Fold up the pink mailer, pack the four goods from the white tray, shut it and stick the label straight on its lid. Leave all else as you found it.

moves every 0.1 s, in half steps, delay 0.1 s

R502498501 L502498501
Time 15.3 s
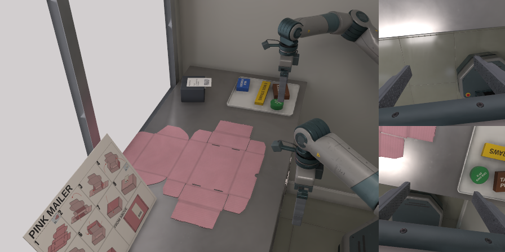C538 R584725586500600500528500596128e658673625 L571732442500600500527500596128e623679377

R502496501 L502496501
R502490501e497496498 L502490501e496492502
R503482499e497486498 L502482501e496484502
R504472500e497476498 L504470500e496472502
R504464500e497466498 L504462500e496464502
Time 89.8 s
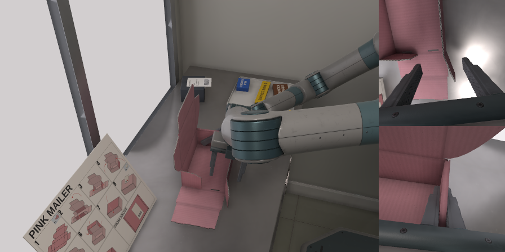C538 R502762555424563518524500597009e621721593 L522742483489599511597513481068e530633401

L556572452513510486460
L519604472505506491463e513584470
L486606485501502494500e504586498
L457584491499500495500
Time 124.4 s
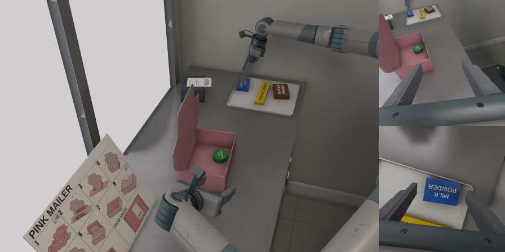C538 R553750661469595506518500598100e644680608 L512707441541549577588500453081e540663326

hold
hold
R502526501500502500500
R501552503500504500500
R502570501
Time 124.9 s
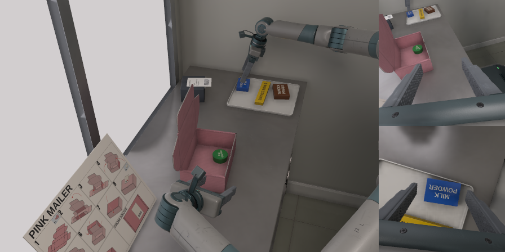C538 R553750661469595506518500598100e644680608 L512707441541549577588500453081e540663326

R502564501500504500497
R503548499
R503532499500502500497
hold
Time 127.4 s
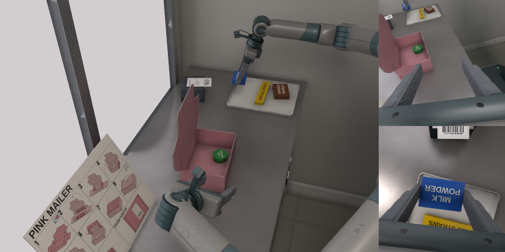C538 R544738632470595507521499598083e648679609 L512707441541549577588500453081e540663326

R448496322497500501500
R450494323
R449494325
R449494325498502499500e410538457
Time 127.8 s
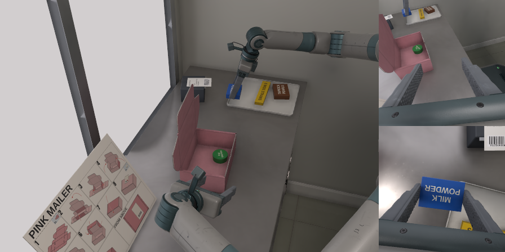C538 R534737600470595507522499598083e637687604 L512707441541549577588500453081e540663326

R445494327
R441494331
R434496335
R424498340499500502500
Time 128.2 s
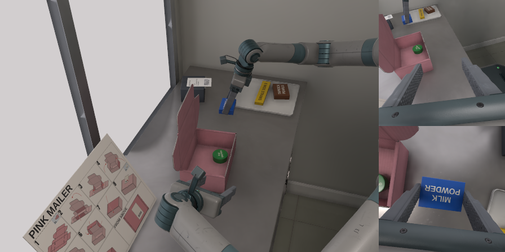C538 R525737572471595507523500597083e620693595 L512707441541549577588500453081e540663326

R412500345
R403504353
R403518365
R412528384500502500500
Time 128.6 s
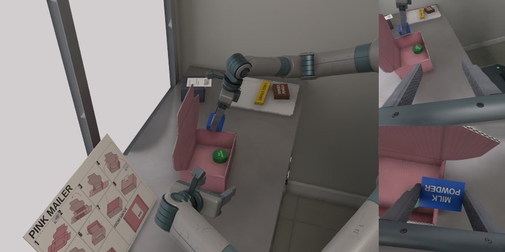C538 R512737550470595507523500597083e604697584 L512707441541549577588500453081e540663326

R443526423
R472514461
hold
hold
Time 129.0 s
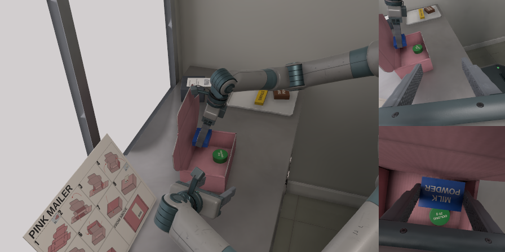C538 R500741534471595508524499597083e592698571 L512707441541549577588500453081e540663326

hold
R502498501499500502500
hold
hold
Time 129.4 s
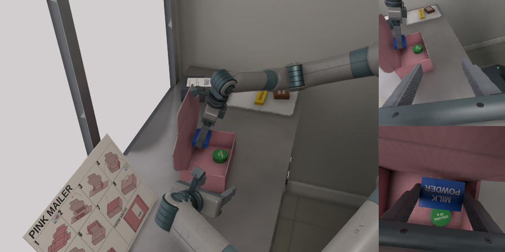C538 R500741534470595507524500597083e592699570 L512707441541549577588500453081e540663325

R502534501e505508499
R502574501
R503606502
R503612502
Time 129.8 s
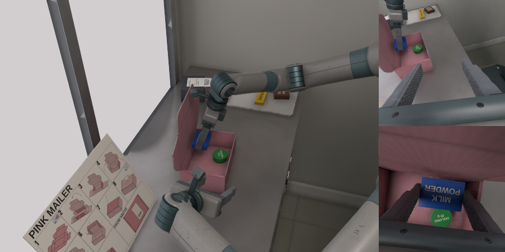C538 R500746534470595507524500597083e593700570 L512707441541549577588500453081e540663325

R504588500
R503560499
R502528501
R502512501
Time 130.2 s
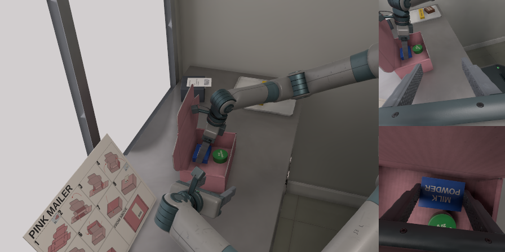C538 R500762534470595507524500597083e596706568 L512707441541549577588500453081e540663325

R502504501
R503502499500500500512
hold
hold
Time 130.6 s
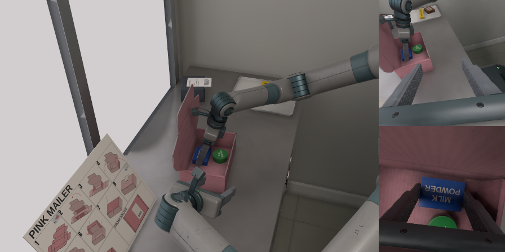C538 R500764534470595507524500597092e597707567 L512707441541549577588500453081e540663325

R503498502
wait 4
R505498503
hold
hold
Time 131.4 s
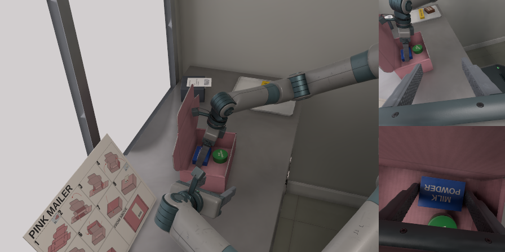C538 R500764535470595507524500597095e597707567 L512707441541549577588500453081e540663326

hold
hold
R502450501
R502404501
R502366504
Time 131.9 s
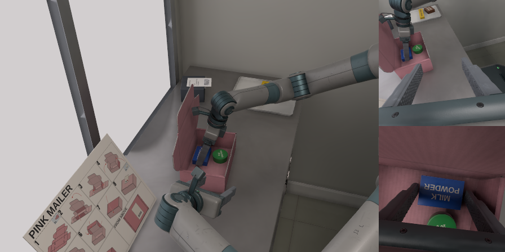C538 R500758535470595507524500597095e596705569 L512707441541549577588500453081e540663326

R514366513500504500500e475446527
R539396544500514500500
R569432580500528500495
R595466611500538500500
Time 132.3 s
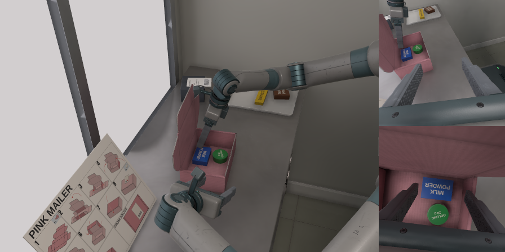C538 R503741538470595509528500596095e594699573 L512707441541549577588500453081e540663325

R611482627500544500493
R617492633501548498500
R619496634501548498500
R615498632501548498500e607490567
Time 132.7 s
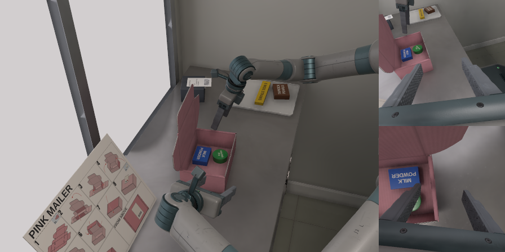C538 R523738561473595517554500584085e613699587 L512706441541549577588500453081e540663325

R615500632500548500500
R615500632500548500500
R617502633498548499500
R617502633499548497500
